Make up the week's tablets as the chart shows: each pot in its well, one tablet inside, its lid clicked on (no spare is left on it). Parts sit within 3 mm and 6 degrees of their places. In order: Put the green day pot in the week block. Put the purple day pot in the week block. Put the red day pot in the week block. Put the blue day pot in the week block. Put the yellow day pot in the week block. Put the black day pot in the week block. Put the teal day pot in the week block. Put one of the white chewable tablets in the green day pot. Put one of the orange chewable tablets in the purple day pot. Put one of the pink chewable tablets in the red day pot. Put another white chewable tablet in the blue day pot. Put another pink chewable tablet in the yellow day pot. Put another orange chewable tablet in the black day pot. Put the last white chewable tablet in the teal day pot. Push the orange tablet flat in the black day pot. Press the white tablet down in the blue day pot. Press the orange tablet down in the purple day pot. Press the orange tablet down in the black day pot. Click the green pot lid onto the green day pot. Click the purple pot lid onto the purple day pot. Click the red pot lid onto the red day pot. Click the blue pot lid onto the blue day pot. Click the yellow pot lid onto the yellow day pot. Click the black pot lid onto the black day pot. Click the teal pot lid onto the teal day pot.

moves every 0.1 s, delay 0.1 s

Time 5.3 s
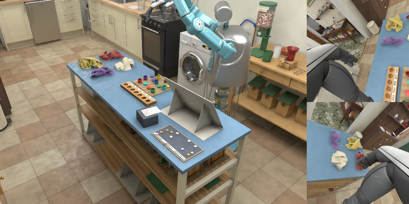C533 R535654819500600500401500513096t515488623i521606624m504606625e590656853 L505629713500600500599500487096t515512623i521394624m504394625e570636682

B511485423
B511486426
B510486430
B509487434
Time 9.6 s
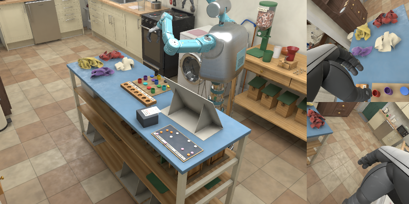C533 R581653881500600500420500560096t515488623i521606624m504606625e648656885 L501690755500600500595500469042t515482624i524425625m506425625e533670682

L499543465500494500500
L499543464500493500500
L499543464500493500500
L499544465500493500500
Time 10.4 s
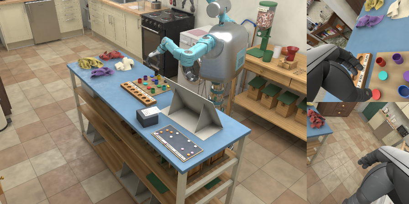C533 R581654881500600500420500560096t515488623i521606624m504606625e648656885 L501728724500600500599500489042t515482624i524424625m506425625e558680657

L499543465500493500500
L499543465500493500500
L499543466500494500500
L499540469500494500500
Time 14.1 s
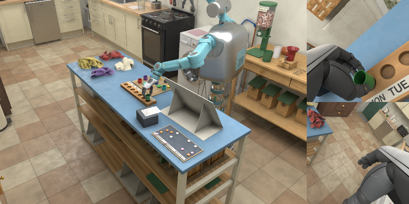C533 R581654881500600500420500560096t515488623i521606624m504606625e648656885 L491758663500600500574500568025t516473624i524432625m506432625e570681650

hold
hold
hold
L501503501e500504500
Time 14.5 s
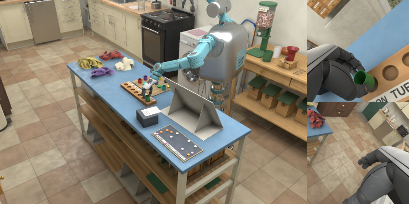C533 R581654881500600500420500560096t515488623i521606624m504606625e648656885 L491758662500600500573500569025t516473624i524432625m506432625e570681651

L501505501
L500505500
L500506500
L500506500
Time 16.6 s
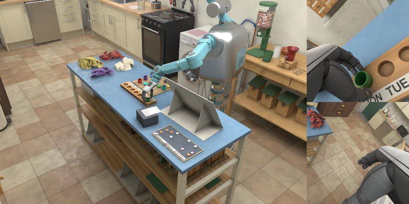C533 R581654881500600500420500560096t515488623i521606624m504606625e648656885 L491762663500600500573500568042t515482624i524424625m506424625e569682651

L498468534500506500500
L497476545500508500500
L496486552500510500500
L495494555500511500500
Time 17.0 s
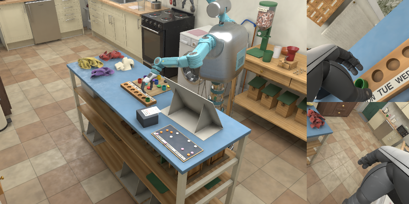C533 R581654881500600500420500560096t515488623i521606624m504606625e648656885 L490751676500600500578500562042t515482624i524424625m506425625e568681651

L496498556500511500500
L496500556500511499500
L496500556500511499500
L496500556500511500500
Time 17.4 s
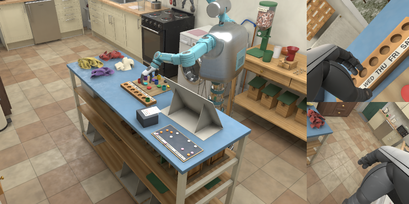C533 R581654881500600500420500560096t515488623i521606624m504606625e648656885 L488749699500600500587500548042t515482624i524424625m506425625e556682658

L496500556500511500500
L496500556500511500500
L496501556501511500500
L496503555501511500500e472500535
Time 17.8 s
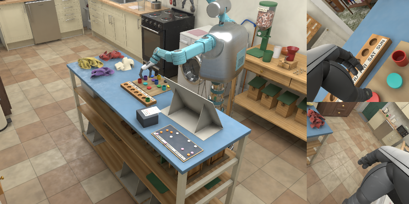C533 R581654881500600500420500560096t515488623i521606624m504606625e648656885 L486749723500600499594500534042t515482624i524424625m506425625e543684669

L496507554500510500500
L496513550500509501500
L498520542500508500500
L498520525501505500500
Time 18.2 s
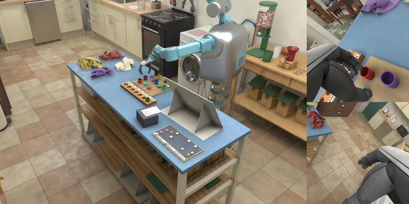C533 R581654881500600500420500560096t515488623i521606624m504606625e648656885 L484752746500600499598500519042t515482624i524424625m506425625e531685684

L499517511501503500500
L500510503
hold
hold
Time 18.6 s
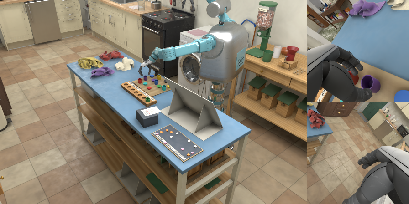C533 R581654881500600500420500560096t515488623i521606624m504606625e648656885 L483759754500600500599500514042t515482624i524424625m506425625e528687690

L501505500
L501511500
L501514500
L500512500t500497500i500502500m500503500
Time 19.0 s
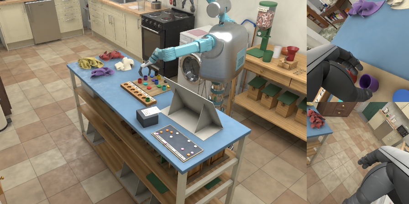C533 R581654881500600500420500560096t515488623i521606624m504606625e648656885 L484761754500600500599500514042t515482624i524424625m506425625e528688691

L500507500t500491500i500508500m500508500
L500504500t500497500i500501500m500501500
Lt500491499i500504500m500504499
Lt500498500i500503500m500504500
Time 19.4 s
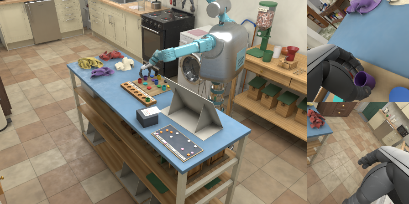C533 R581654881500600500420500560096t515488623i521606624m504606625e648656885 L484765754500600500599500514032t515476624i524429625m506430625e528690692

Lt500497500i500505500
Lt500498500i500501500m500501500
L500499499t501487497i499504499m500503498
L500494496t502479494i499508498m500507497
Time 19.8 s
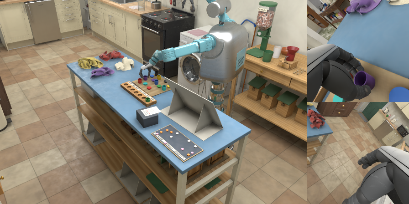C533 R581654881500600500420500560096t515488623i521606624m504606625e648656885 L483765754500600500599500514029t515475624i524431626m506432626e528690692

L500488490500499500500t502478493i499510497m500509496
L500484476500498500500t502478493i499513497m500511496
L499484463500497500500
L499488453500497500500
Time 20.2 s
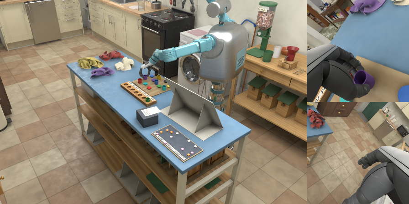C533 R581654881500600500420500560096t515488623i521606624m504606625e648656885 L484761749500600500599500515026t516472624i524431625m506432625e530688686

L499492449500497500500
L499496448500497500500
L499497448500497500500
L499498447499496500500
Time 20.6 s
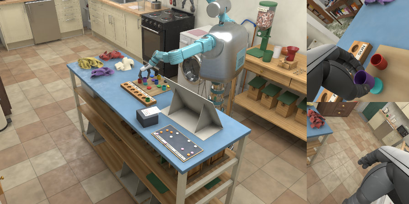C533 R581654881500600500420500560096t515488623i521606624m504606625e648656885 L483757728500600500598500519025t516472624i524431625m507432625e541685671

L499499447499496500500
L499500447500497500500
L499501447500497500500e529497478
L500501447500496500500e527500481
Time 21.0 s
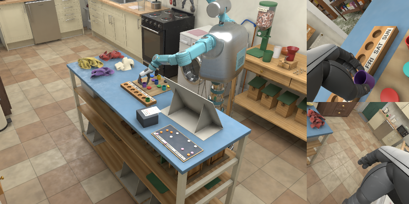C533 R581654881500600500420500560096t515488623i521606624m504606625e648656885 L483756705500600500597500524025t516472624i524431625m507432625e553682660

L499501448500496500500
L499501451500497500500
L500502455500497500500
L499502467
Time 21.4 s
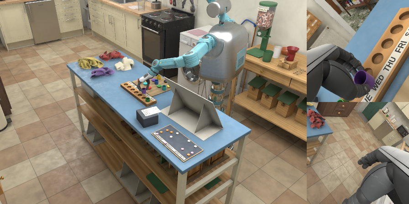C533 R581653881500600500420500560096t515488623i521606624m504606625e648656885 L483757683500600500596500529025t516472624i524431625m507432625e564681653

L499503479
L500502490499499500500
hold
hold
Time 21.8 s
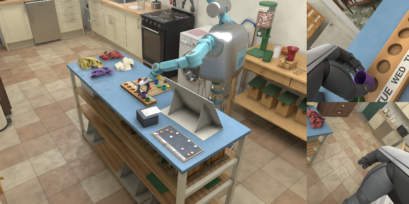C533 R581654881500600500420500560096t515488623i521606624m504606625e648656885 L483758673500600500595500531025t516472624i524431625m507432625e568680652

hold
L500501500501500500500
L500504500502500501500
L500506500503500501500
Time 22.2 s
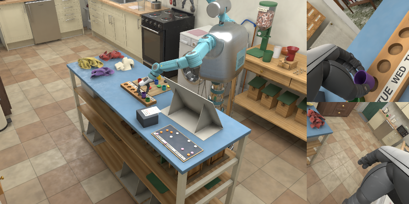C533 R581654881500600500420500560096t515488623i521606624m504606625e648656885 L483758673500600501595500531025t516472624i524431625m507432625e568680652

L500505500
L500505500
L500506500
L500506500
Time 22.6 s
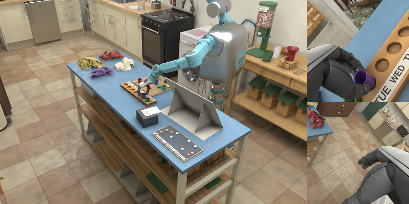C533 R581654881500600500420500560096t515488623i521606624m504606625e648656885 L483761673499600503595500531025t516472624i524431625m507432625e567680652

L500506500
L500506500
L500506500t502482495i498510498m499508498
L500504500t501493498i499504499m500503499
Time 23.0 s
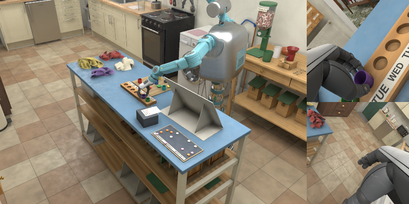C533 R581654881500600500420500560096t515488623i521606624m504606625e648656885 L483763673499600503595500531026t516472624i524431626m507432625e566681652

L500502500t500501500i500499500m500499500
L500501500t500501500
Lt500501500i500498500m500498500
Lt500502500i500498500m500498500
Lt500506500i500495500m500495500
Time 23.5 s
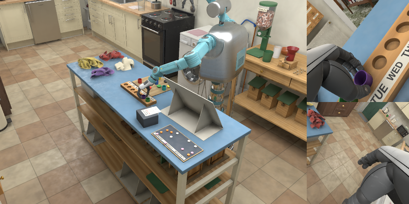C533 R581654881500600500420500560096t515488623i521606624m504606625e648656885 L483764673499600503595500531030t516475624i524429626m506430625e566681652

Lt500507500m500494500
Lm500496500
Lt499503500
L500495501499501500500
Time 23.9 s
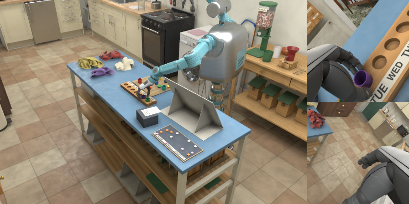C533 R581654881500600500420500560096t515488623i521606624m504606625e648656885 L483764673499600503595500531042t516481624i524424626m506424625e566681652

L499486503498501499500
L498478514498502499500
L496475529498505499500
L493481542499508500500
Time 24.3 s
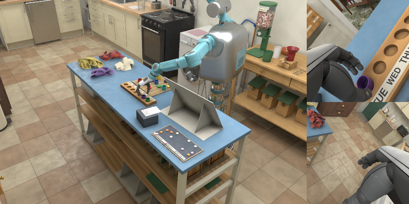C533 R581653881500600500420500560096t515488623i521606624m504606625e648656885 L483757677500600500596500529042t515482624i524424626m506424625e566680652

L492491549500509500500
L492498553500510500500
L492500554500510500500
L492501554500510500500
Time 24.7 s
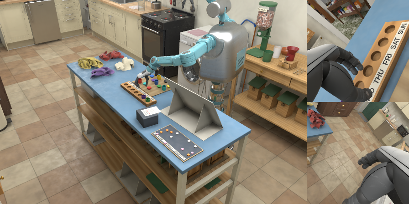C533 R581654881500600500420500560096t515488623i521606624m504606625e648656885 L479754698500600500599500515042t515482624i524424626m506424625e558681656

L492501553500510500500
L492500553501510500500
L492500553501510500500
L492502552500509500500
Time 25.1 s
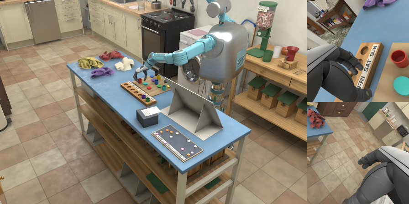C533 R581654881500600500420500560096t515488623i521606624m504606625e648656885 L475754721500600500600500501042t515482624i524424626m506424625e546683665

L492505549500509500500e475502529
L494509538500507500500e481502525
L496512522500504501500
L499511509500502500500
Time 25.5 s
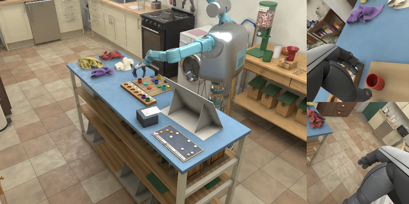C533 R581654881500600500420500560096t515488623i521606624m504606625e648656885 L472757739500600500599500489042t515482624i524424626m506424625e536685677

L500505502
hold
hold
L500501500
L500507500
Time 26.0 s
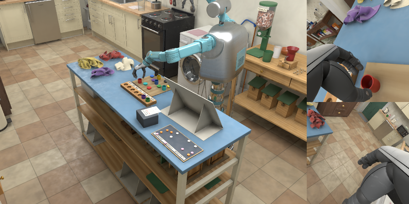C533 R581654881500600500420500560096t515488623i521606624m504606625e648656885 L472759740500600500599500488042t515482624i524424626m506424625e535686679

L500512500
L500514500
L499512500t500497500i499504499m500502500
L500508500t500491500i499506499m500508500
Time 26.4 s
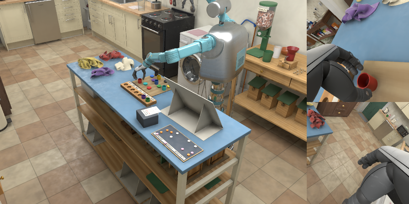C533 R581654881500600500420500560096t515488623i521606624m504606625e648656885 L472763740500600500599500488042t515482624i524424626m506424625e534687680

L500504500t500490500i500505500m500511500
Lt500496500i500504500m500504500
Lt500502500i500504500m500499500
Li500505500
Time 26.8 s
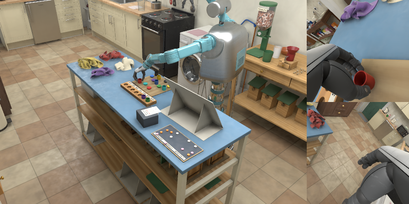C533 R581654881500600500420500560096t515488623i521606624m504606625e648656885 L472765740500600500599500488029t515475624i524430625m506431625e534688681

Lt500499500i500499500m500501500
L500499499t501491498i500501499m500504499
L500493497t501487497i499502499m500506498
L500486492t501490498i499504499
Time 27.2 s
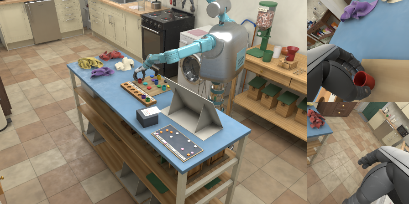C533 R581654881500600500420500560096t515488623i521606624m504606625e648656885 L472765740500600500599500488029t515476624i524431625m506431625e534688681

L501483479t501490498i499506499m500506498
L501483465t501487497i499507499m499507498
L502487455t501486497i499507499m499508498
L502492450t501484496i499508498
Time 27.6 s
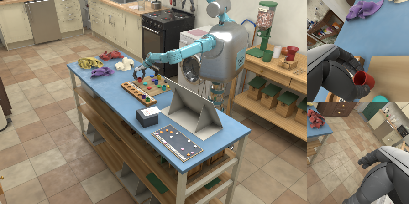C533 R581654881500600500420500560096t515488623i521606624m504606625e648656885 L472759732500600500599500488027t515474624i524432625m506432625e539685674

L502497449i499509498m500509497
L502499448t501483496
L502500448t501481495i499510498m500510497
L502500448t501478494i499511497m500511496e523497482
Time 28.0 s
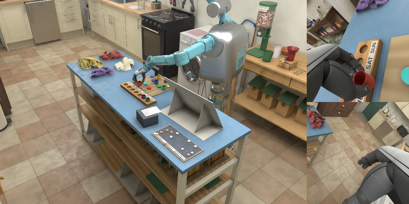C533 R581654881500600500420500560096t515488623i521606624m504606625e648656885 L474757710500600500599500488026t515474624i524433625m506432625e550683662

L502501451t502478493e521499484
L501502455t502479494
L501503466t502480494i498510497
L501504478t502481494i498509497m500510496
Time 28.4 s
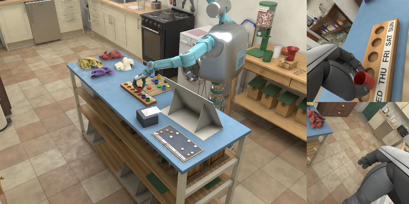C533 R581653881500600500420500560096t515488623i521606624m504606625e648656885 L475757689500600500599500488025t514473624i525433625m506432625e559682656

L500502490
Lt502482495m500509497
L500500500t502481495m500510497
Lt503480494
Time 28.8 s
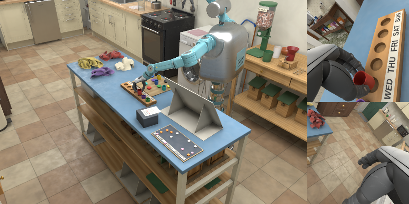C533 R581654881500600500420500560096t515488623i521606624m504606625e648656885 L475758683500600500599500488025t514474624i524433625m506432625e561681655

hold
L500502500
L501505501
L501506501
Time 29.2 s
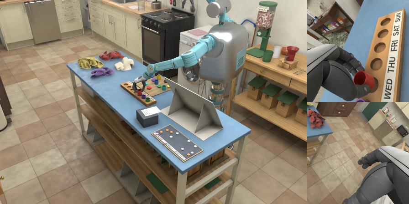C533 R581654881500600500420500560096t515488623i521606624m504606625e648656885 L475758683500600500599500488026t515474624i524433625m507432625e561681655

L500506501
L500506500
L500506500
L500505500
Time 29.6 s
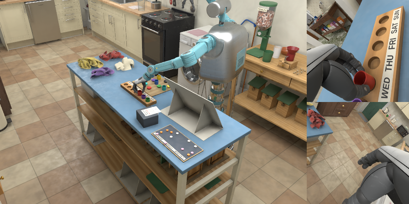C533 R581654881500600500420500560096t515488623i521606624m504606625e648656885 L475761683500600500599500488026t515474624i524433625m507432625e560681656

L500506500
L500506500
L500505500t501489497i499505499m500506498
L500504500t500499500i500501500m500501500
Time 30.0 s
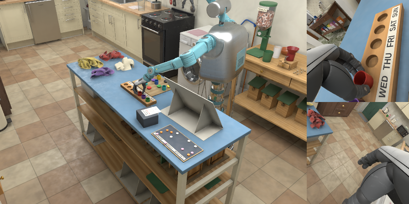C533 R581654881500600500420500560096t515488623i521606624m504606625e648656885 L475763683500600500599500488026t515474624i524433625m507432625e559682656

Lt500501500i500499500m500499500
Lt500501500i500498500m500498500
Lt500501500i500498500m500498500
Lt500502500i500497500m500497500
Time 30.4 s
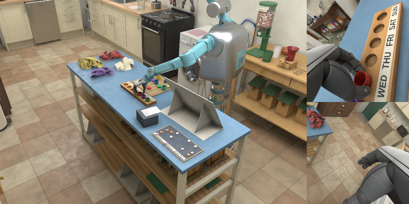C533 R581654881500600500420500560096t515488623i521606624m504606625e648656885 L475764683500600500599500488029t515476624i524432625m507431625e558682656

Lt500507500i500493500m500494500
Li500494500
Lt501504500
L500498500
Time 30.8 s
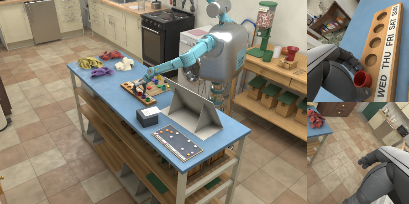C533 R581654881500600500420500560096t515488623i521606624m504606625e648656885 L475764683500600500599500488040t514481624i524425625m507425625e558682656

L501490501
L503481505500501500500
L511476518501503500500
L520476532500505500500
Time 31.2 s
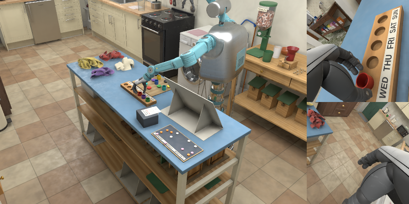C533 R581654881500600500420500560096t515488623i521606624m504606625e648656885 L476760684500600500599500488043t515482624i524424625m507424625e560681655

L526484542500506500500e509500495
L529494547500506500500e503503498
L530500548500507500500e498504501
L530501548500507500500
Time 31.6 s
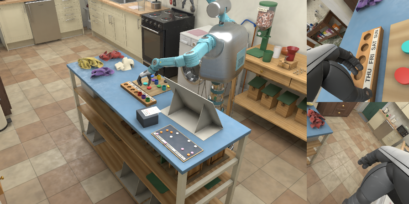C533 R581653881500600500420500560096t515488623i521606624m504606625e648656885 L486754701500600500598500480043t515482624i524424625m507424625e564681653

L531501548500507499500
L531501548501507499500
L529503547501507500500
L527507543500507500500
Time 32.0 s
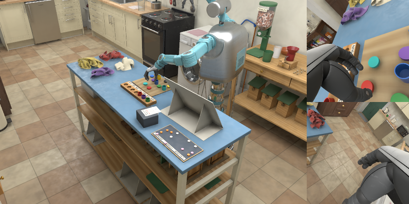C533 R581654881500600500420500560096t515488623i521606624m504606625e648656885 L499754722500600500595500470043t515482624i524424625m507424625e560682656

L519511530500505499500
L510514516
L504510506
L501503502500501500500
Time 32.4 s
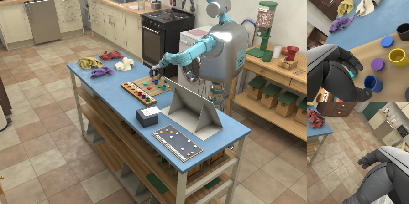C533 R581654881500600500420500560096t515488623i521606624m504606625e648656885 L507758735500600500593500463043t515482624i524424625m507424625e552683661

L500500500
hold
L500501500
L499506499
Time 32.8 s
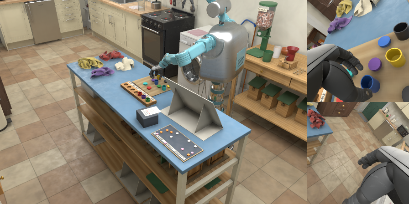C533 R581654881500600500420500560096t515488623i521606624m504606625e648656885 L507759735500600500593500462043t515482624i524424625m507424625e551683661

L499512499
L500514500
L500513500t500496500i499502500m500503500
L500508500t500494500i499508500m500509500
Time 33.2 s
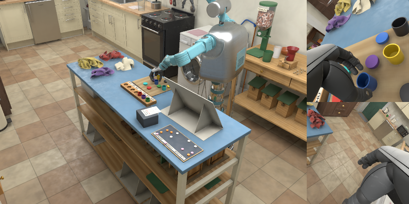C533 R581654881500600500420500560096t515488623i521606624m504606625e648656885 L507764735500600500593500462043t515482624i524424625m507424625e550684662

L500504500t500494500i500511500m500508500
Lt500495500i500504500
Lt500496500i500504500m500504500
Lt500493498i499502499m500504498
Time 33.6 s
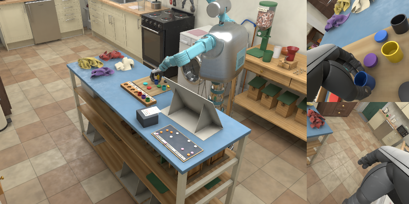C533 R581654881500600500420500560096t515488623i521606624m504606625e648656885 L507765735500600500593500462029t515477625i524432625m507432626e549684663

Lt501484496i499507498m499508497
L500499500i499507498
L498493498500499500500
L494487494t501485496i499508498m500508497
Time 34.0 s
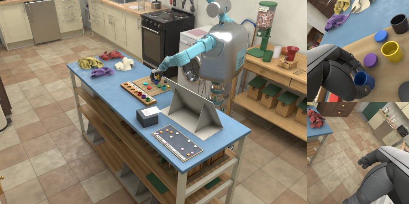C533 R581654881500600500420500560096t515488623i521606624m504606625e648656885 L507765735500600500593500463026t515475624i524433625m506433625e549684663

L485483485500497500500
L475483475500495500500
L468487467500494500500
L465492464500494500500e510499492
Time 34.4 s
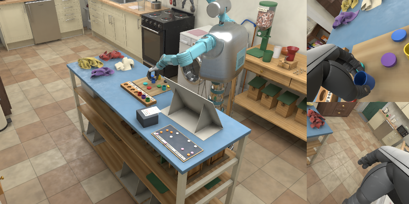C533 R581654881500600500420500560096t515488623i521606624m504606625e648656885 L499758727500600500595500468026t515474624i524433625m506433625e553682660

L464496463500493500500t501484496m500509497e506501495
L463498463500493501500t501481495i499510498m500510497e502500498
L464500462500493501500t502479494i499511497m500511496e499500501
L464501463500493500500t502478493e496500504
